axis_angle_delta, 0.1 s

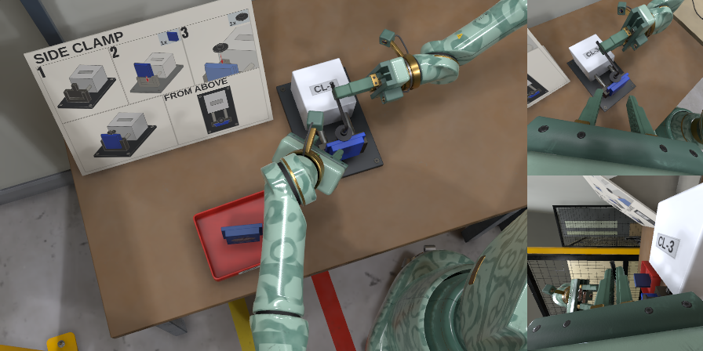R 526 -174 162, 68 74 3, 19 -13 -97, 6. L 494 -37 218, -4 -65 -76, -100 6 0, 40. Base. Camera 398 356 1273, 15 -27 -95, -88 -48 0

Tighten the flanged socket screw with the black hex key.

right position: 0.3 -0.3 -1.4; rotation: 0.59 0.81 0.00 8.3; gripper: 0.0
left position: 0.0 0.0 0.0
base: 0.0 0.0 0.0
